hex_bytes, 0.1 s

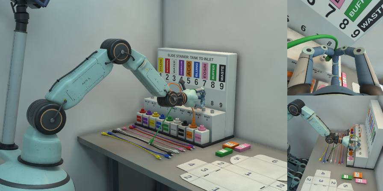R 297 388 1756, 76 12 64, 65 -9 -75, 0, tips 0 -10 132, 6 3 131, -5 4 131. Base. Camera 610, 0 21 98, 100 0 0

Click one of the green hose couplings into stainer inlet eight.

80A7F085E800800800FFF8007F28198178148267EF80C81A800800800
